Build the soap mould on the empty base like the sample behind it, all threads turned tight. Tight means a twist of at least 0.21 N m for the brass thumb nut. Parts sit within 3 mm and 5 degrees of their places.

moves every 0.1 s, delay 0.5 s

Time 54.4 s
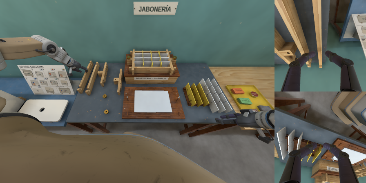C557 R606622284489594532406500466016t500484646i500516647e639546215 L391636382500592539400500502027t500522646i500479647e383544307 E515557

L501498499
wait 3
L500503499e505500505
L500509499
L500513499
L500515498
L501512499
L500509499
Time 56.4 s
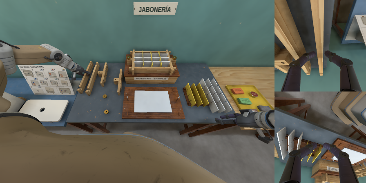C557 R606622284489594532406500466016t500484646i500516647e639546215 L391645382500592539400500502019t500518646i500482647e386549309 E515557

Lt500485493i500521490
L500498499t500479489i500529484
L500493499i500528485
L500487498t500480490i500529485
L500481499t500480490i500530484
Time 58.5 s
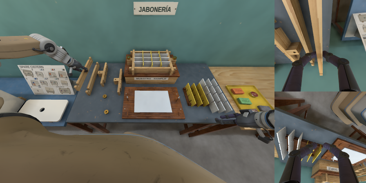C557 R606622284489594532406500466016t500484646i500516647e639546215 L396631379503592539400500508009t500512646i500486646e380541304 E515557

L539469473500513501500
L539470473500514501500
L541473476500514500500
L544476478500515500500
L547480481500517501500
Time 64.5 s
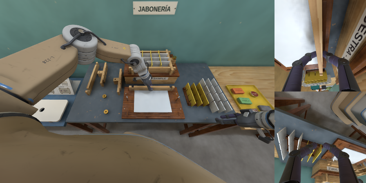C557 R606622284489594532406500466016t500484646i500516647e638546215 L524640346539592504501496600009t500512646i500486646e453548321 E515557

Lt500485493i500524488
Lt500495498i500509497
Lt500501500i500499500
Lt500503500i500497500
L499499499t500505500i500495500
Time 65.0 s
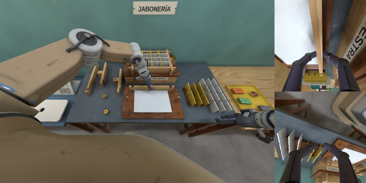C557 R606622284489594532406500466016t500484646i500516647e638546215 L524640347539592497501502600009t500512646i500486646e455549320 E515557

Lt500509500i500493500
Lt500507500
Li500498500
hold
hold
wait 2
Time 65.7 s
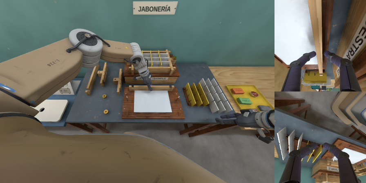C557 R606622284489594532406500466016t500484646i500516647e638546215 L524640347539592497501502600026t500521646i500479647e455549320 E515557

L498497499
L498490499
L497482498
L490473496500497500500
L480470493499493500500
L468473491499488500500
L457479491500484500500
L451487497500482500500e451490504
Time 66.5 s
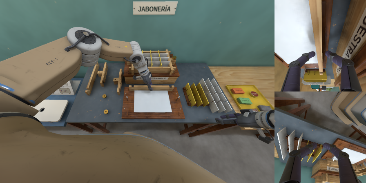C557 R606622284489594532406500466016t500484646i500516647e638546215 L523637347539592498501502600027t500522646i500479647e453547320 E515557

L451494503499482500500e457493500
L451499508499482500500
L451501510499482501500
L450503512499481501500
L451504514500481501500
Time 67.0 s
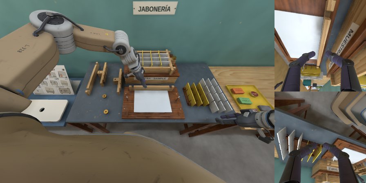C557 R606622284488594532406500466016t500484646i500516647e638546215 L506625345538592507478501598027t500522646i500479647e431538325 E515557

L452504515500482500500
L451505515500482500500
L451505515500482501500e475500490
L452505516500482501500
L453504517501482501500
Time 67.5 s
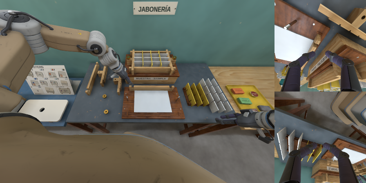C557 R606622284488594532406500466016t500484646i500516647e638546215 L481626351533592519446502584027t500522646i500479647e410539322 E515557

L453505515500482501500
L452505515500481500500
L451505516501481500500
L452505516501481501500
L453504516500482501500e493500495
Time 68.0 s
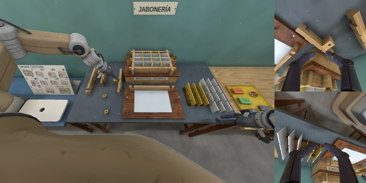C557 R606622284489594532406500466016t500484646i500516647e639546215 L454630361524593529421501561027t500522646i500479647e395540315 E515557

L453504516500482501500
L454504516501482501500
L459504514501484501500
L466503511500487501500
L475502508500490501500
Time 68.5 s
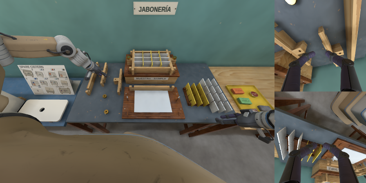C557 R606622284489594532406500466016t500484646i500516647e639546215 L429633370513593535405501531027t500522646i500479647e387542310 E515557

L483500505501493500500
L492499502501496500500
hold
hold
hold
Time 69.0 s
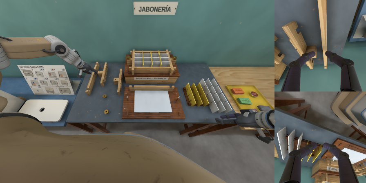C557 R606622284489594532406500466016t500484646i500516647e639546215 L408635378502593537400500504027t500522646i500479647e385544309 E515557

hold
hold
L501499498
L502499498
hold
hold
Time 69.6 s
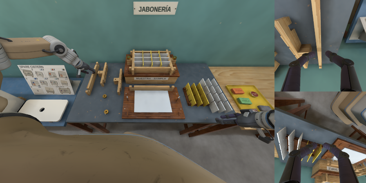C557 R606622284489594532406500466016t500484646i500516647e639546215 L406636379500592538400500501027t500522646i500479647e385544308 E515557

hold
L500504499
L501510499
L501514499
L500514499
L500512499500501500500
L500509499
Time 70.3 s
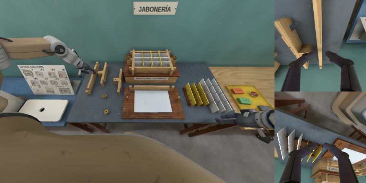C557 R606622284489594532406500466016t500484646i500516647e639546215 L407637378500592538400500501027t500522646i500479647e385544309 E515557

L499504499
hold
hold
Lt500495500i500505500
hold
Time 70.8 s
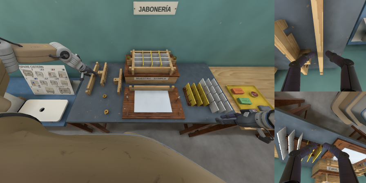C557 R606622284489594532406500466016t500484646i500516647e639546215 L407644379501593538400500502027t500522646i500479647e387548310 E515557

Lt500495500i500505500
Lt500495500i500505500
Lt500495500i500505500
Lt500495500i500505500
L500499498t500496498i500508497
Lt500486493i500522489
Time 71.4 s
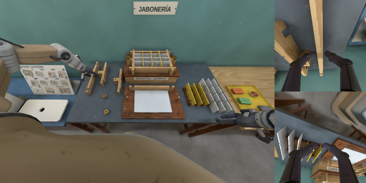C557 R606622284489594532406500466016t500484646i500516647e639546215 L407644379501593538400500502019t500518646i500482647e387549310 E515557

L500498499t500478488i500533480
L500493499
L500487499t500478488i500533480
L500482499t500477487i500534479
L500479499t500476487i500535478e499488501
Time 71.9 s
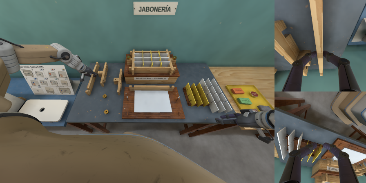C557 R606622284489594532406500466016t500484646i500516647e639546215 L407645378501593538400500502010t500513646i500487646e387549310 E515557

L500481499i500536478
L500485499
L500491499
L500496499
hold
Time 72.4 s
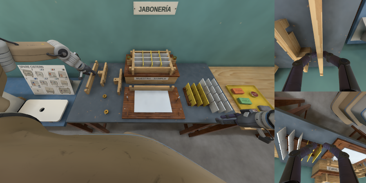C557 R606622284489594532406500466016t500484646i500516647e639546215 L407638378501593538400500502008t500512645i500487646e386545309 E515557

hold
L503493493500502500500
L506486487500504500500
L510478479499507500500
L514473474499509499500
L517468469499511499500
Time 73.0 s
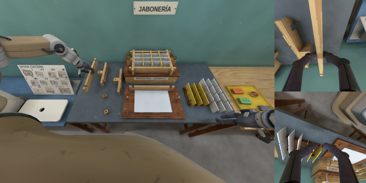C557 R606622284489594532406500466016t500484646i500516647e639546215 L407634378501593538400500502008t500512645i500487646e385543308 E515557

L519465465498512499500
L522466463498513499500
L526469463498515499500
L531475465498516499500
L537482465497517498500e504490503
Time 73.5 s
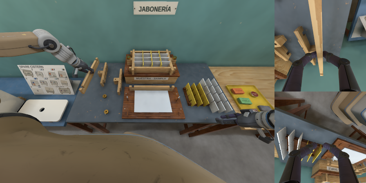C557 R606622284489594532406500466016t500484646i500516647e639546215 L413623367506593537401501515008t500512645i500487646e378538302 E515557

L541489467497517498500
L544495469497518499500
L546500471498518499500
L546504474498517498500
L547507475498517498500
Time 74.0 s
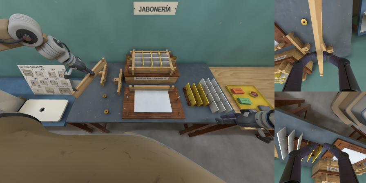C557 R606622284489594532406500466016t500484646i500516647e639546215 L428609349517593531409503541008t500512645i500487646e374534297 E515557

L546509477498516498500e531497525
L546510477498516498500
L547510477498517498500
L547510477498517498500
L546510478498516498500
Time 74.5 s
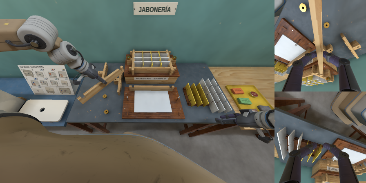C557 R606622284489594532406500466016t500484646i500516647e639546215 L453611334527594521427506568008t500512645i500487646e384532307 E515557

L547510478498516498500
L547510478499517499500
L545510478499516498500e546509511
L547510477498516498500e547508508
L546510478499516498500
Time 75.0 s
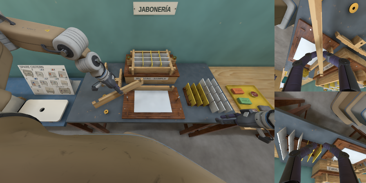C557 R606622284489594532406500466016t500484646i500516647e639546215 L478617322534594508450510586008t500512645i500487646e404534319 E515557

L545511478499516498500
L544510479499516498500
L540511480499515499500
L528516486499510499500
L516520492500505499500
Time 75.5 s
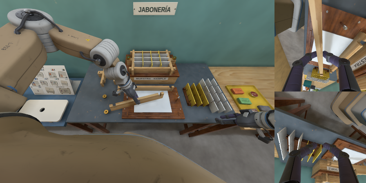C557 R606622284489594532406500466016t500484646i500516647e638546215 L504624309536593494479514597008t500512645i500487646e430539325 E515557

L505517497500502499500
L499511499
L498505499
hold
hold
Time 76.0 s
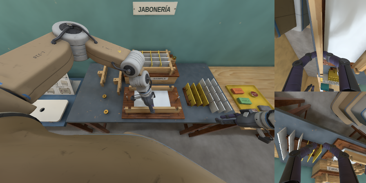C557 R606622284489594532406500466016t500484646i500516647e638546215 L522632301535592484501516599008t500512645i500487646e448547322 E515557

hold
hold
hold
L498498500
L497498500
hold
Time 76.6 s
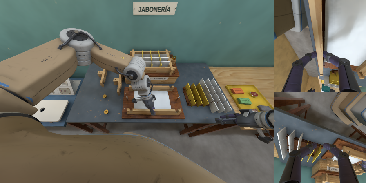C557 R606622284489594532406500466016t500484646i500516647e638546215 L523636300535592484502516599008t500512645i500487646e449549322 E515557

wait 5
L500502500
L501505500
L500505500
L499504500
L501502499
L502500499500500499500
